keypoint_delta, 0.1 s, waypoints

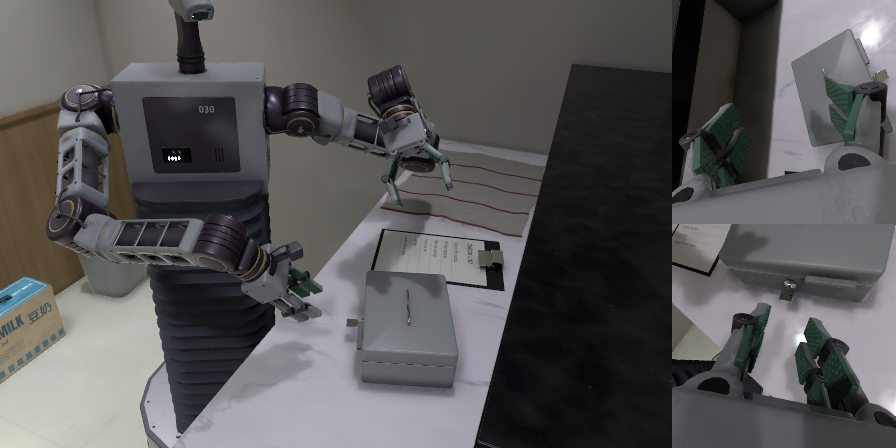R -50 618 810, 57 75 33, -2 41 -91, 40. L 170 440 923, 25 68 -69, -92 39 6, 90. Camera 1638, 1 49 87, 100 -1 0

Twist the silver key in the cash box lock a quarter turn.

R551543503491496515486507521 L499500500502502500502500500
